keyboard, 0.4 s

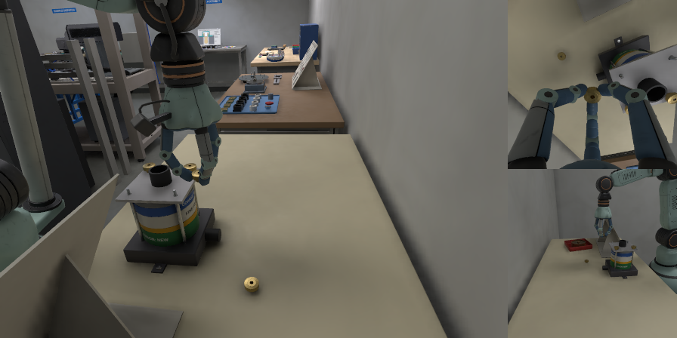R -102 228 421, 0 100 0, -51 0 86, 19, tips 0 -17 145, 15 9 145, -15 8 145. Base. Camera 431, -2 47 88, 100 5 0

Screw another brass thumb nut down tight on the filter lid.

> a103 r4 w19 q26 x15
